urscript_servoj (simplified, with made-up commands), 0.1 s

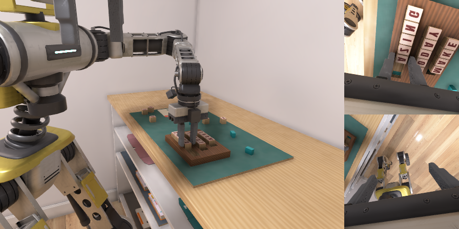R joints 150 44 -108 113 -42 98 -115, 301 -163 361, 0 0 -100, 0 -100 0, 110. L joints 93 45 -106 116 -94 77 -159, 383 160 50, 0 0 -100, 77 64 0, 30. Torso joints 367. Base. Camera 499 -483 365, -24 91 -33, 97 26 2
right: servoj([2.6132, 0.7651, -1.8859, 1.9652, -0.7355, 1.7114, -2.0006])
right: rq_move(0)
left: servoj([1.6176, 0.7799, -1.8445, 2.0211, -1.6449, 1.3439, -2.7714])
left: rq_move(186)
set_torso([0.367])
set_base([0.000, 0.000, 0.0000])

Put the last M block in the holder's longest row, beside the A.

left: servoj([1.6446, 0.7921, -1.8238, 2.0340, -1.6125, 1.3724, -2.7596])
